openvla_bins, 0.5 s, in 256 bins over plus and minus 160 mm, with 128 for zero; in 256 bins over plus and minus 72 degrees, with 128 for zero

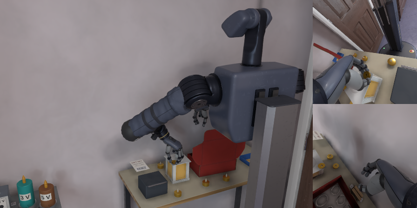R 256 113 1765, 0 95 33, -72 -23 66, 29, tips 15 25 125, 24 69 126, 6 69 125, -10 40 66, -21 39 60. L 93 301 1601, -1 94 33, -97 -9 24, 16, tips 16 -31 124, 24 -62 125, 6 -62 125, -10 -43 56, -22 -42 51. Camera 1721, 0 -95 -33

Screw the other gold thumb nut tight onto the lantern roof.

128 128 128 128 128 128 78 128 128 128 128 128 128 128 128 128 128 128 128 128 128 128 129 128 128 127 192 150 4 127 128 128 128 128 128 128 128 128 128 128 128 128 128 128
